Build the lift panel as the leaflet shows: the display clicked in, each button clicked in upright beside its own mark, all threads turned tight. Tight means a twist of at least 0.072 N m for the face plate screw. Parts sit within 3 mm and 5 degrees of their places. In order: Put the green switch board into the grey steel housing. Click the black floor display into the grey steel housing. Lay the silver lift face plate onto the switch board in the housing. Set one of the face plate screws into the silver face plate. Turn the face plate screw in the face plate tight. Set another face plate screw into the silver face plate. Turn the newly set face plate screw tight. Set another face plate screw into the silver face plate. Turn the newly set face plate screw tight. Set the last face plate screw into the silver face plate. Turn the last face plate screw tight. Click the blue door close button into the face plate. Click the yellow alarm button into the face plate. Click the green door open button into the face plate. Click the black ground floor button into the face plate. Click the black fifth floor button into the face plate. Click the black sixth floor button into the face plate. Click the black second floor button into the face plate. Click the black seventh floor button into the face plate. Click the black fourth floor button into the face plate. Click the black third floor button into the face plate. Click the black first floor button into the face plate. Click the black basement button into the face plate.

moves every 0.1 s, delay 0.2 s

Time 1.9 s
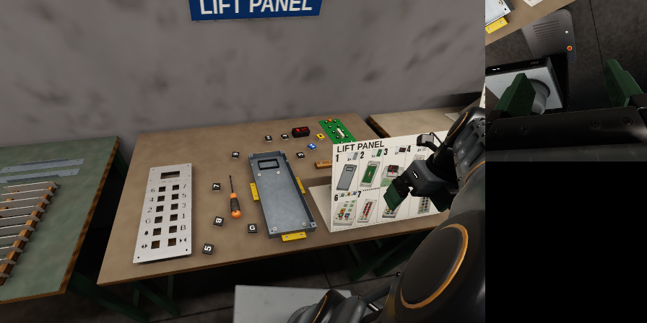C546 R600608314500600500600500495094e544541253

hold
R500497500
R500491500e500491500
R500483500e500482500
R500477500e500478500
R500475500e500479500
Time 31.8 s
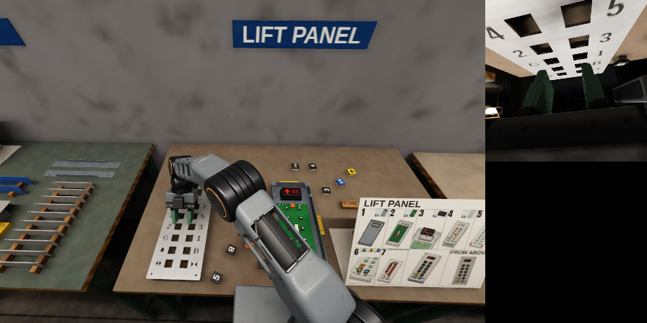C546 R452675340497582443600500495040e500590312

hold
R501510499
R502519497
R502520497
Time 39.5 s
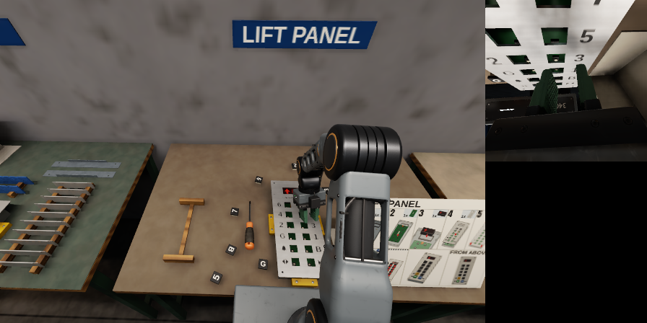C546 R569676344513589457595501532024e555566312

R546502524511463509500
R546502524510463510500
R545502523509463511500
R543502522507463512500
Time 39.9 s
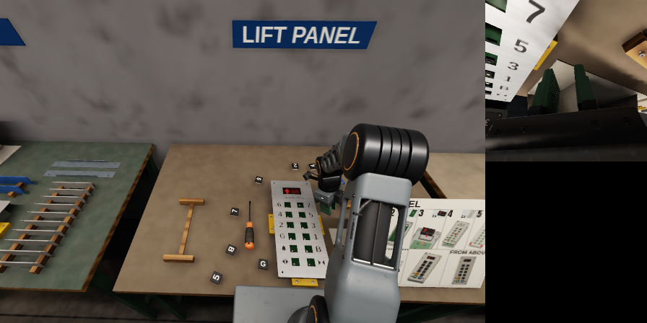C546 R589677355518597483563502578024e565565310

R541501521505465513500
R532501515503473510500
R521501509502483506500
R509500505501491503500
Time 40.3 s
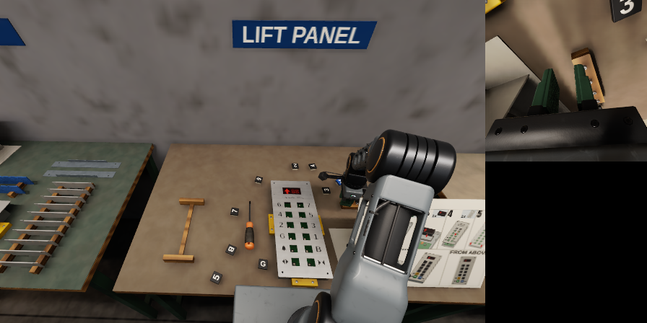C546 R607678364504600498516501599024e576571310

hold
hold
hold
R500500500
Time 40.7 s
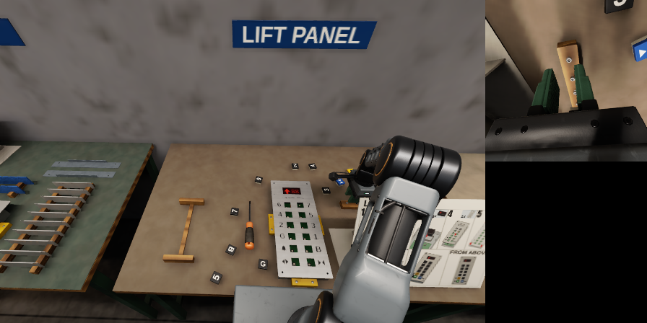C546 R611678366500600499504501600024e578573310

R500502500
R499511502
R499521503500501500500
R499522503
R500517502
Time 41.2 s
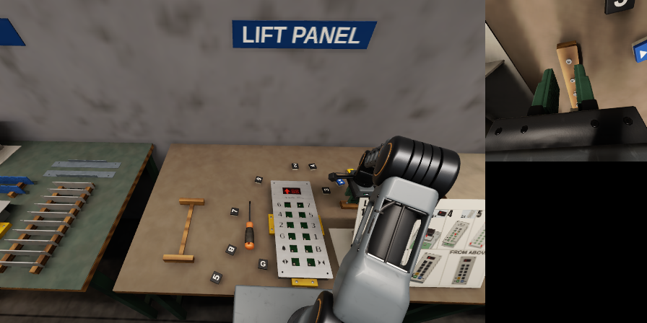C546 R611682366500600500504500600024e579576312

R500512500
R500508500
R500503500
hold
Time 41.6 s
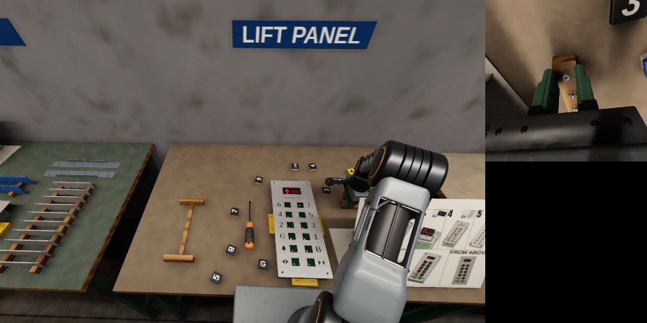C546 R610689366500600499505501600024e580579314

hold
R500500500
R500500500500500500476
hold
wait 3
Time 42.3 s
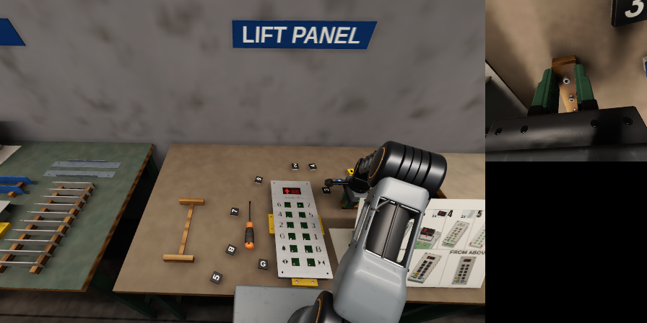C546 R610689367500600500505501600019e580579314

hold
R500499500
R500491500
R499482500500499500500
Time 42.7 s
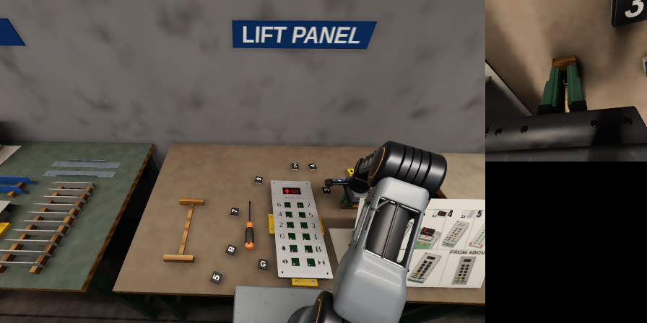C546 R610689367500600500505501600008e580579314

R493475503500494500500
R485474508499487500500
R473483516499475500500
R462494522500464500500
